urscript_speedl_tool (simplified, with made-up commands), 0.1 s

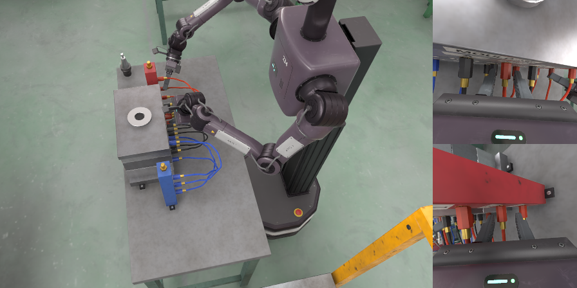R -218 1224 1079, -28 64 -72, -12 72 69, 38. L -170 1158 861, -50 82 28, -18 -41 89, 33. Base. Camera 1348, 1 85 53, 100 -1 0

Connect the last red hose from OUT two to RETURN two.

right: speedl(in_tool([0.000, 0.000, 0.000, 0.00, 0.00, 0.00]), a=5)
right: rq_move(160)
left: speedl(in_tool([0.000, 0.000, 0.000, 0.00, 0.04, 0.02]), a=5)
left: rq_move(164)
set_base([0.000, 0.000, 0.00])
